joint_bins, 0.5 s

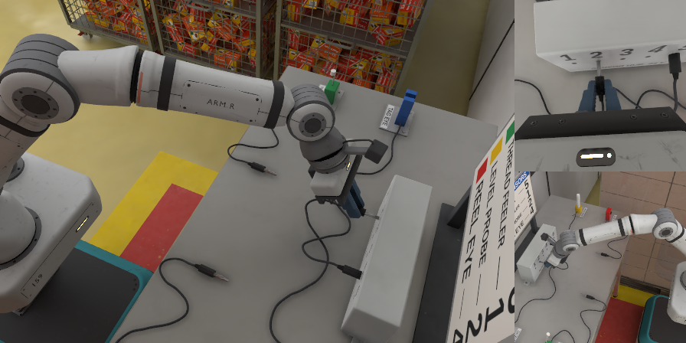R joints -24 39 67 -17 47 34, 763 264 83, 51 0 -86, -2 -100 -1, 13. Torso joints 343. Base. Camera 755 -172 709, -24 56 -80, 92 40 0

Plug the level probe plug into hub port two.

132 146 97 134 140 118 1 128 128 128 128
